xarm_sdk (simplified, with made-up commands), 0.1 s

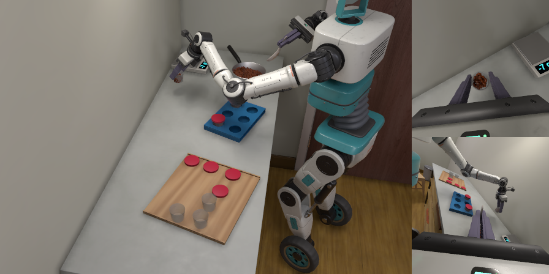R 382 -79 224, 23 95 -23, 91 -12 40, 3. L 697 287 112, 57 4 -82, 8 -100 0, 51. Base. Camera -457 1498 1091, 49 -60 -63, -77 -63 1
right.set_servo_cartesian([381.9, -78.8, 223.7, 120.5, -62.5, 138.9])
right.set_gripper_position(22)
left.set_servo_cartesian([696.5, 286.9, 112.3, 179.8, -35.2, 4.7])
left.set_gripper_position(336)
base.move(0.0, 0.0, 0.0)

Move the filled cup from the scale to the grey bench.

right.set_servo_cartesian([381.5, -78.2, 223.7, 120.5, -62.5, 138.9])
right.set_gripper_position(0)
left.set_servo_cartesian([696.5, 286.7, 112.5, 179.8, -35.1, 4.7])
left.set_gripper_position(325)
base.move(0.0, 0.0, 6.8)
